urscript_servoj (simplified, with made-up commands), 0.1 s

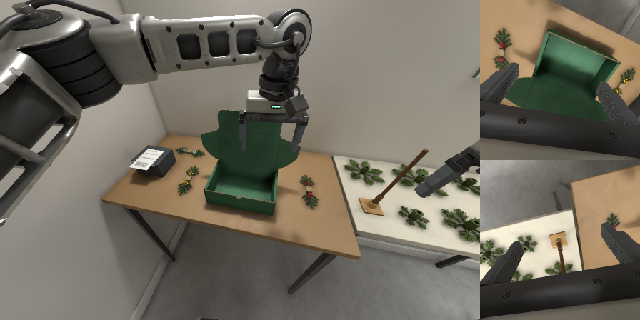R joints 41 94 -27 116 -77 97 -146, 327 -401 243, 4 8 -100, 15 98 9, 110. L joints 107 4 -92 77 -74 93 -107, 437 -46 269, 0 0 -100, 0 100 0, 110. Torso joints 419. Base. Head 3 42. Camera 123 5 500, 74 4 -67, 6 -100 0
right: servoj([0.7090, 1.6437, -0.4727, 2.0326, -1.3510, 1.6896, -2.5446])
right: rq_move(0)
left: servoj([1.8624, 0.0726, -1.6090, 1.3500, -1.2837, 1.6177, -1.8626])
left: rq_move(0)
set_torso([0.419])
set_base([0.000, 0.000, 0.0000])
set_head([0.0571, 0.7308])

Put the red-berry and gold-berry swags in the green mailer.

right: servoj([0.6733, 1.5497, -0.4979, 2.0419, -1.4306, 1.6412, -2.4491])
left: servoj([1.8597, 0.0729, -1.6109, 1.3521, -1.2857, 1.6151, -1.8614])
set_torso([0.421])
set_base([0.000, 0.000, -0.0001])
